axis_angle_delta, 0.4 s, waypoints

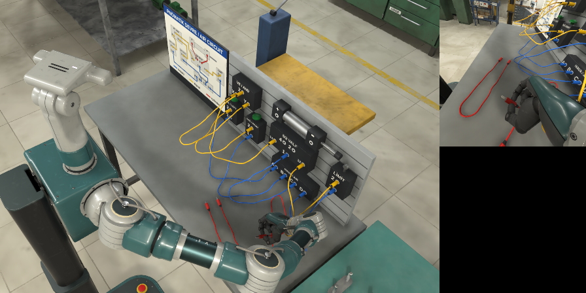R 473 -249 49, -42 12 -90, 28 96 0, 0, tips 19 35 106, 19 56 108, 7 45 63, -10 43 56, -22 41 51. Base. Camera -71 -716 1277, 41 53 -74, 79 -61 0

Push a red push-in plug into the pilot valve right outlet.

position: -1.0 -0.8 -3.6; rotation: 0.00 0.04 1.00 10.3; gripper: 0.0; thumb: 0.0 0.4 -0.2; index: 0.1 -0.4 -0.3; middle: 0.0 0.0 0.0; ring: 0.0 0.1 0.0; little: 0.1 0.1 -0.1
base: 0.0 0.0 0.0
